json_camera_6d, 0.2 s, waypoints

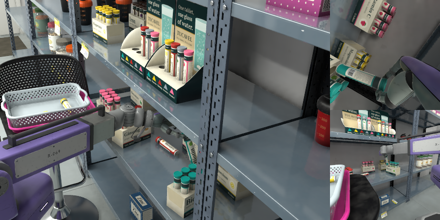R 79 86 1465, 78 46 -41, 59 -35 72, 9, tips 16 24 122, 16 65 123, 7 32 72, -8 29 65, -17 31 57. Camera 982, 2 -89 -45
{"arm": {"position": [0.079, 0.086, 1.465], "rotation": [-0.187, 0.814, 0.550, 0.591, -0.354, 0.725], "gripper": 0.009, "thumb": [0.016, 0.024, 0.122], "index": [0.016, 0.065, 0.123], "middle": [0.007, 0.032, 0.072], "ring": [-0.008, 0.029, 0.065], "little": [-0.017, 0.031, 0.057]}}

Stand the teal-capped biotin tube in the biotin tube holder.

{"arm": {"position": [0.080, 0.091, 1.462], "rotation": [-0.187, 0.814, 0.550, 0.591, -0.354, 0.725], "gripper": 0.000, "thumb": [0.016, 0.032, 0.120], "index": [0.016, 0.059, 0.122], "middle": [0.007, 0.032, 0.072], "ring": [-0.008, 0.029, 0.063], "little": [-0.016, 0.031, 0.059]}}
